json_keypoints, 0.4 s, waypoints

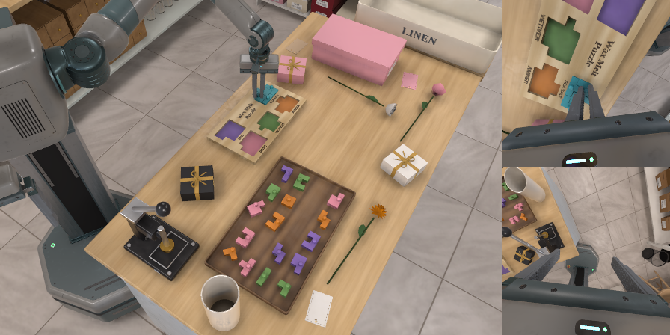R 520 2 402, 0 0 -100, 0 -100 0, 128. L 75 758 34, -1 0 -100, -46 -89 0, 12. Base. Camera 1048 244 1142, -51 25 -82, 45 89 0
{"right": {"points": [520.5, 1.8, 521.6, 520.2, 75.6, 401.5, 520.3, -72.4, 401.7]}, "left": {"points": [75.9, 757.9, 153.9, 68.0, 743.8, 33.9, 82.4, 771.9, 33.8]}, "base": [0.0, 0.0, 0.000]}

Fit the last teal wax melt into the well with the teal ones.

{"right": {"points": [520.2, 1.3, 521.6, 520.1, 75.3, 401.6, 520.2, -72.7, 401.6]}, "left": {"points": [75.6, 758.4, 152.4, 64.2, 737.5, 32.5, 85.4, 778.9, 32.3]}, "base": [-0.1, 0.0, 0.000]}
